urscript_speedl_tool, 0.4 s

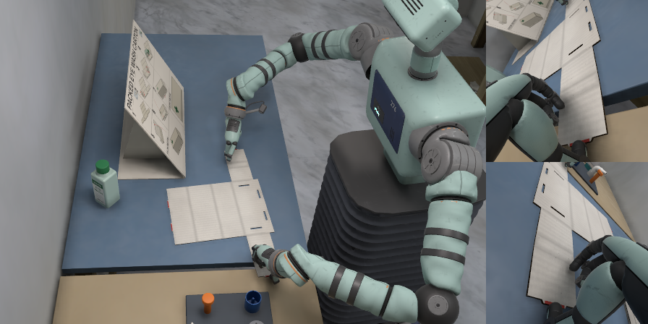R 48 1146 1173, -3 100 -10, -22 -10 -97, 30, tips 13 10 91, 13 67 92, 5 37 63. L 135 1146 770, -6 100 7, 60 9 -80, 29, tips 13 -10 91, 13 -67 92, 5 -37 62. Base. Camera 1147, 5 71 71, 100 -7 0

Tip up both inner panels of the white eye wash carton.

speedl(in_tool([0.000, 0.005, -0.024, 0.00, 0.00, 0.00]), a=5) # right
rq_move(165) # right
set_thumb([-0.001, 0.002, -0.001]) # right
set_index([0.000, 0.000, 0.000]) # right
set_middle([0.000, 0.000, 0.000]) # right
speedl(in_tool([0.002, -0.005, -0.026, 0.00, 0.00, 0.00]), a=5) # left
rq_move(168) # left
set_thumb([0.001, -0.003, -0.001]) # left
set_index([0.000, 0.000, 0.000]) # left
set_middle([0.000, 0.000, 0.000]) # left
set_base([0.000, 0.000, 0.000])
